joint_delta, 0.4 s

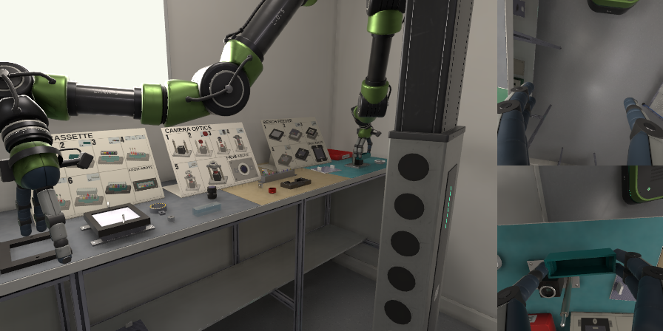R joints 62 19 70 -25 -57 -137, 315 -730 87, 2 0 -100, 11 99 0, 92, tips 0 -54 145, 12 55 147, -12 55 147. L joints 65 32 64 -38 -110 -74, 253 740 166, 0 0 -100, -100 0 0, 126, tips 0 75 145, 12 -74 147, -12 -74 147. Torso joints 814. Base. Camera -284 863 379, 65 -73 -21, -75 -66 -1

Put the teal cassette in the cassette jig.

R397365689469403584485t500515500i500487501m500487501 L500500499500500500500 B500500500
